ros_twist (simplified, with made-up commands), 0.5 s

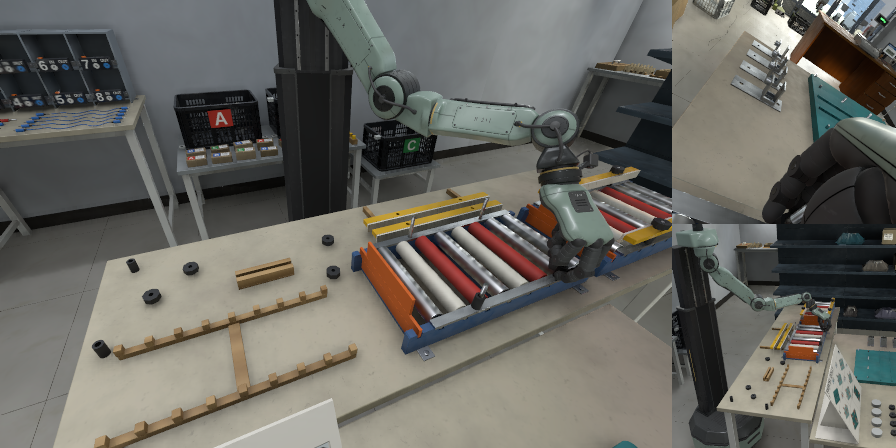R 585 529 77, 5 2 -100, 99 14 5, 6, tips 19 43 149, 31 67 150, 8 70 149, -13 52 67. Base. Camera 1017 83 487, -81 0 -59, -1 100 2

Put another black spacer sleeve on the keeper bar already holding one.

twist: {linear: {x: 0.000, y: 0.000, z: 0.000}, angular: {x: 0.00, y: 0.00, z: 0.00}}
gripper: {position: 0.011}
thumb: {thumb_x: -0.001, thumb_y: -0.019, thumb_z: 0.004}
index: {index_x: 0.001, index_y: 0.012, index_z: 0.002}
middle: {middle_x: 0.000, middle_y: 0.012, middle_z: 0.002}
ring: {ring_x: 0.000, ring_y: 0.000, ring_z: 0.000}
cmd_vel: {linear: {x: 0.000, y: 0.000}, angular: {z: 0.000}}
